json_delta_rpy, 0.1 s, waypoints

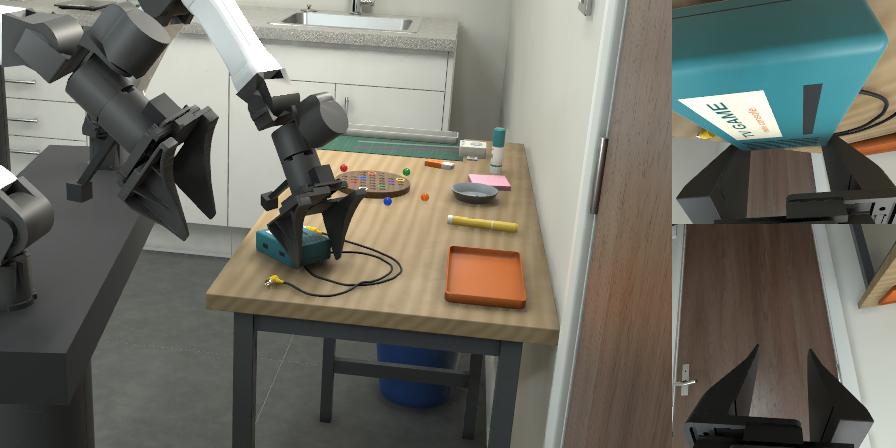R 291 -352 187, 74 -26 -62, 45 88 18, 52. L 438 -20 19, 36 -50 -79, 81 58 0, 73. Camera 405 -1341 531, 4 94 -33, 100 -3 5

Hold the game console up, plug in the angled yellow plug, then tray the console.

{"right": {"position": {"x": 17.9, "y": 39.8, "z": -7.0}, "rotation": {"roll": 9.0, "pitch": -2.0, "yaw": 0.7}, "grip": 0.70}, "left": {"position": {"x": -8.0, "y": 0.5, "z": 5.7}, "rotation": {"roll": 0.1, "pitch": 4.3, "yaw": 2.1}, "grip": 0.91}}
